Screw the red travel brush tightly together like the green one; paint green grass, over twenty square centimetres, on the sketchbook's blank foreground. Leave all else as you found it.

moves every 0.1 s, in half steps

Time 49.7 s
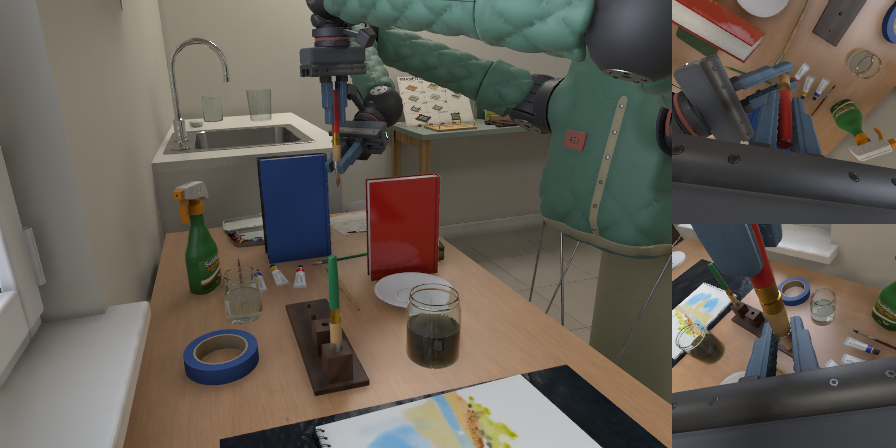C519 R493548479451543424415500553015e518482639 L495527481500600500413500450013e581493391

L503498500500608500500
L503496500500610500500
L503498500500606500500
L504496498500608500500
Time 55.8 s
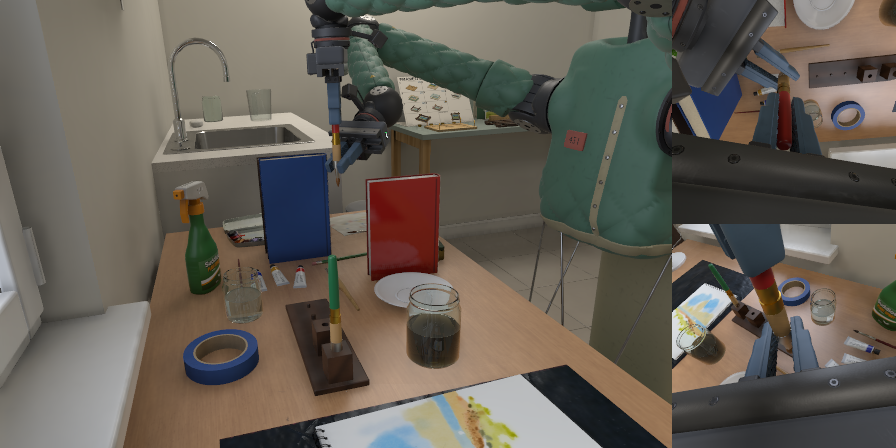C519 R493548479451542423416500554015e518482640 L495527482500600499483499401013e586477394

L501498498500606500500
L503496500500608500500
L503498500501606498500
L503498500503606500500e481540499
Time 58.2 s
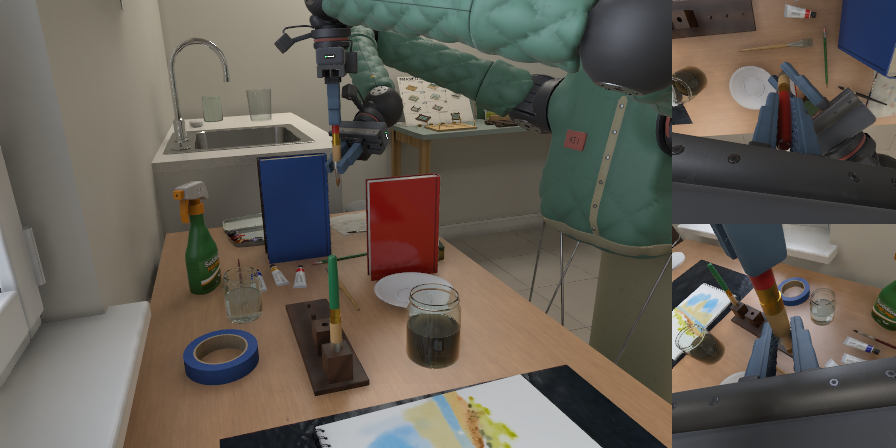C519 R493548479451542424416500554016e518482640 L495528481501600500505500600013e580496391

R504496498500498500529
hold
hold
R503498500502500501500
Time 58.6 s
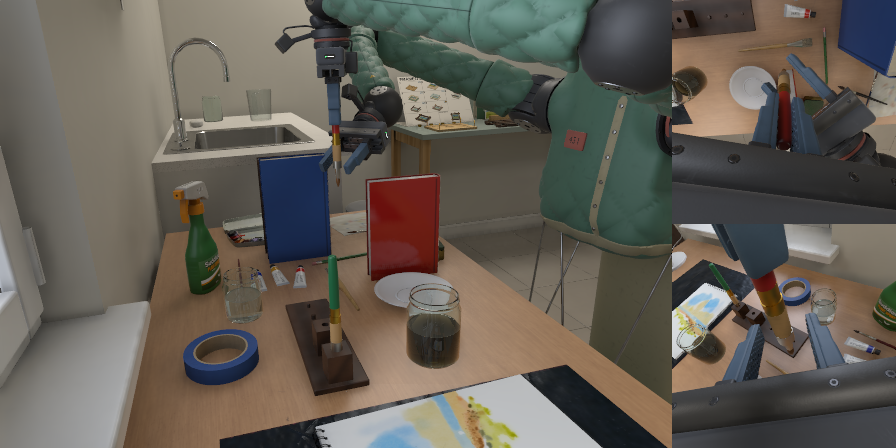C519 R493548479452542423415500553045e518482640 L495528482501600500506500600013e579496391

hold
hold
R503494502
R516486519
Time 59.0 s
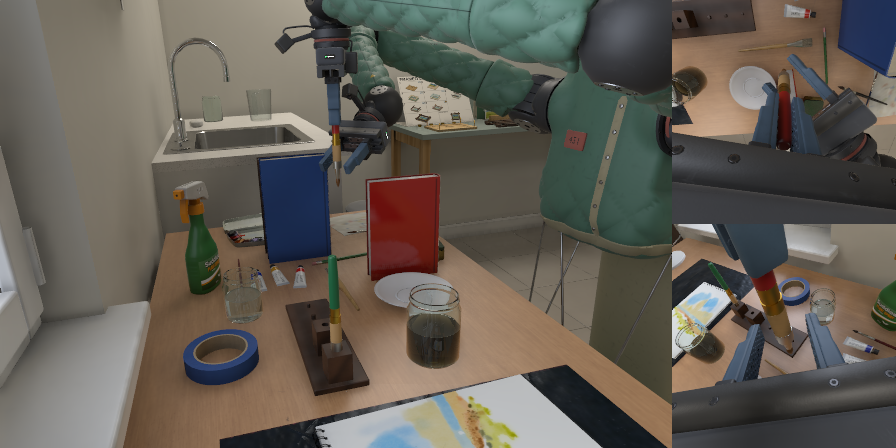C519 R493548479451543424415499553045e518482640 L495528482501600500505500600013e580496391

R528474543
R536464570
R533458588 L505496496
R521462597 L515502476
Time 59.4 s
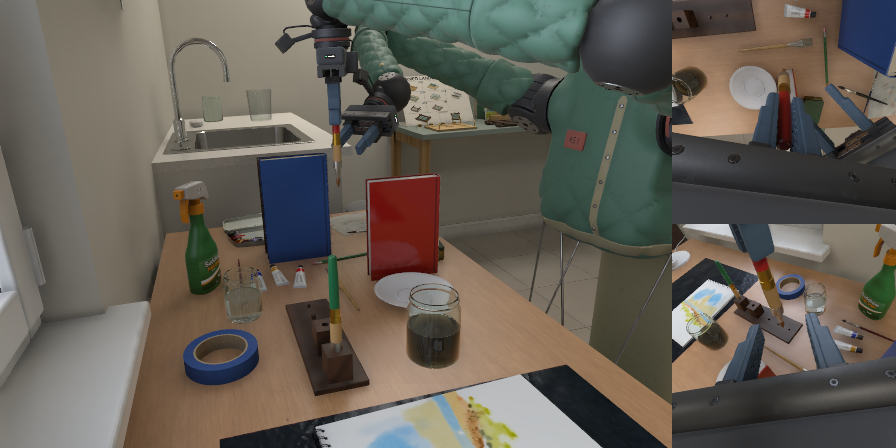C519 R499542493451542424415499553045e527480655 L495528482500600500506500600013e580496391

R508468602e567518605 L526508454
R499470603e574524605 L537516428
R497472604e579528602 L544518416
R497470604e577558605 L548520409
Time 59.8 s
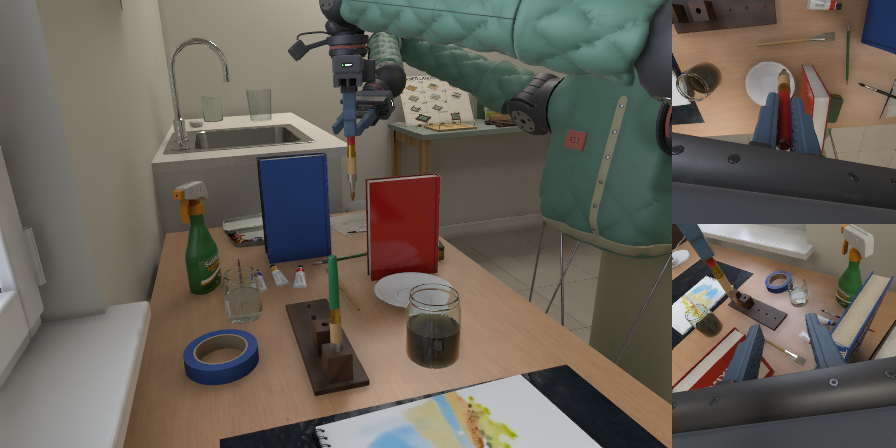C519 R499535517452542423415499553045e544484678 L503532466500600500505500600013e589499380

R497470606e573594604 L551520409
R496472608e574604595 L549520412
R496472608 L549520412500500500500
R497470606 L548520409e567524448
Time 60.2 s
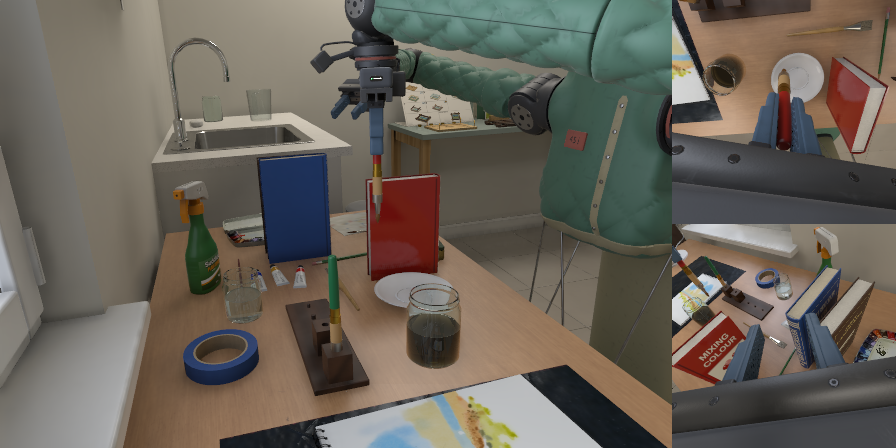C519 R499529541452542423415500553045e562506700 L513537447500600500506500600013e604504366

R498470605 L551520406e571522450
R498472605 L550520407e570524454
R497472606 L548522409e570528457
R495472610 L548522409e570526462
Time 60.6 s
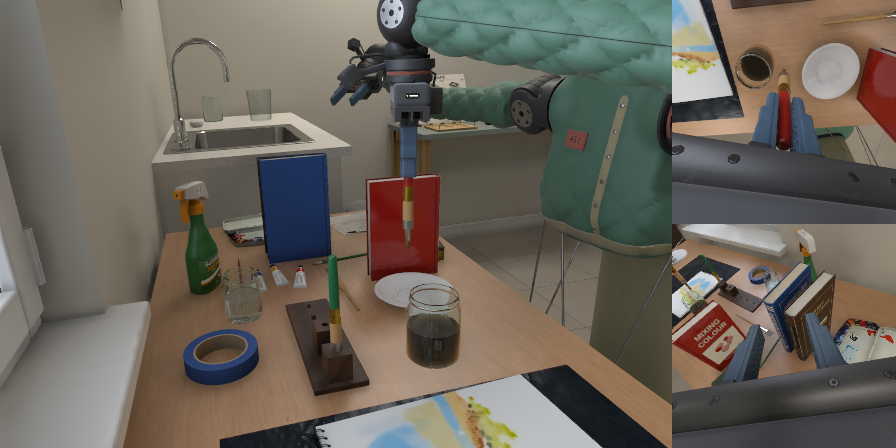C519 R498524563452542423415500553045e576540710 L523542428500600500505500600013e621509355

R496470608 L545520414e570524464
R497470606e539600501 L539516429
R495472603 L528510451
R495478585e519562491 L514502473
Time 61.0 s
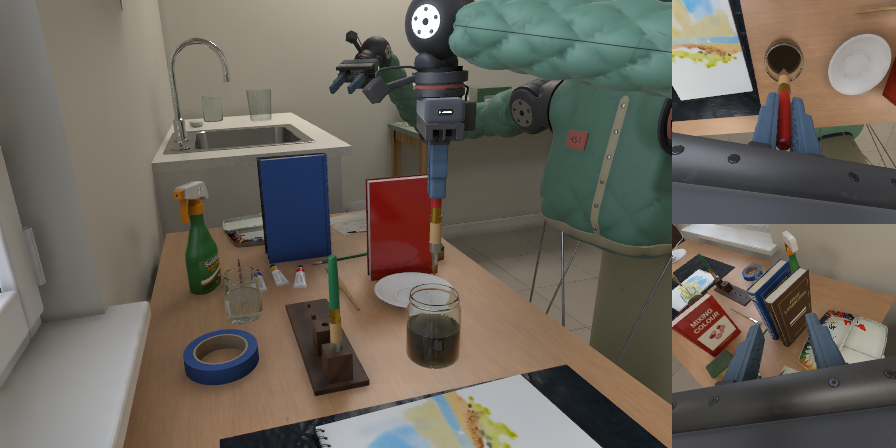C519 R497518584452542423415499553045e584565710 L530545415500600500506500600013e634513349

R496482564e507544490
R500488534e501516496
R500494510 L503498500
hold
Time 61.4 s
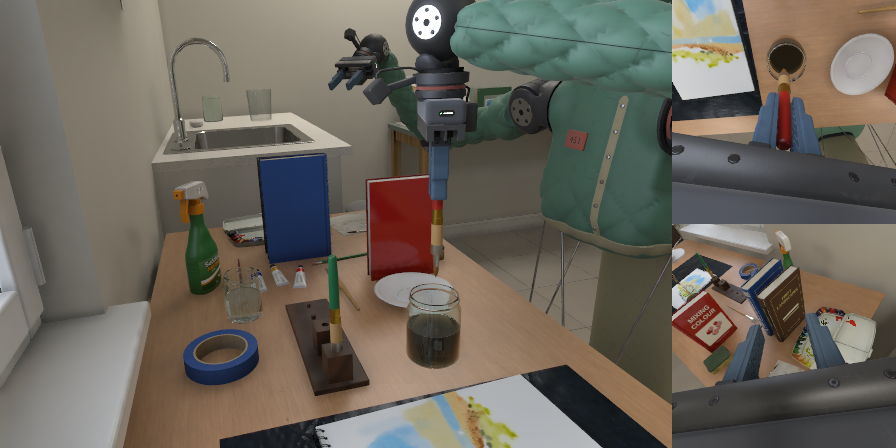C519 R496517591452542423415499553045e586572709 L530545414500600500505500600013e635513349

hold
hold
hold
L503524500
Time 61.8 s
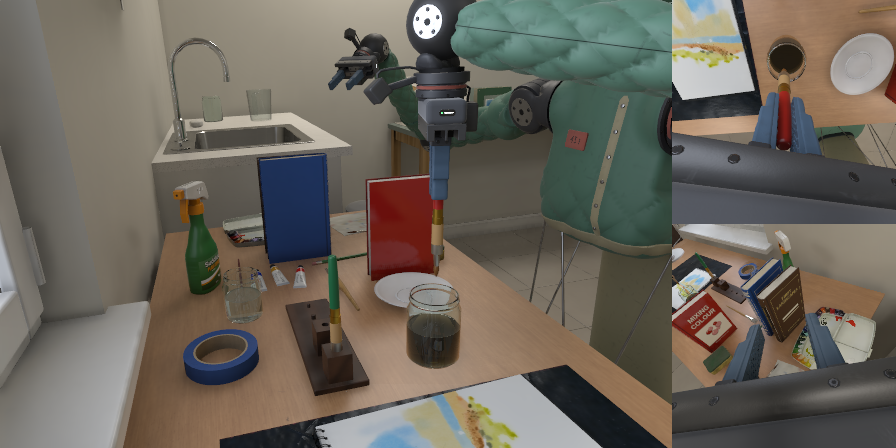C519 R496517591452543424415499553045e586571709 L530545414500600500505500600013e635513349

L503556500
L503586502
L502600504e495542496
L502594504e498538496
